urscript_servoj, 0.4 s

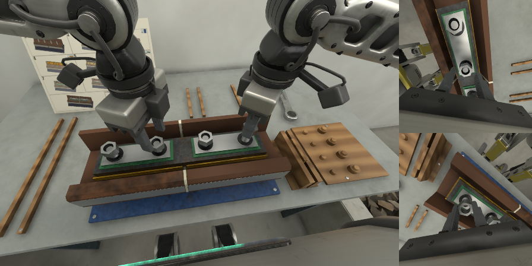R joints 87 48 -73 131 -81 102 -145, 311 -153 183, 0 0 -100, -76 65 0, 29. L joints 116 27 -102 122 -69 78 155, 312 58 188, 0 0 -100, 90 -43 0, 44. Torso joints 377. Base. Head -8 53. Camera 114 -10 442, 60 -8 -79, -14 -99 0
servoj([1.5259, 0.8353, -1.2749, 2.2944, -1.4175, 1.7869, -2.5330]) # right
rq_move(187) # right
servoj([2.0330, 0.4782, -1.7855, 2.1376, -1.2127, 1.3618, 2.7036]) # left
rq_move(153) # left
set_torso([0.377])
set_base([0.000, 0.000, 0.0000])
set_head([-0.1399, 0.9187])

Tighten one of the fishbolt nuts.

servoj([1.4887, 0.8358, -1.3039, 2.3004, -1.4738, 1.7673, -2.5323]) # right
rq_move(255) # right
servoj([1.9970, 0.4720, -1.8214, 2.1527, -1.2713, 1.3252, 2.7220]) # left
set_base([0.000, 0.000, 0.0001])
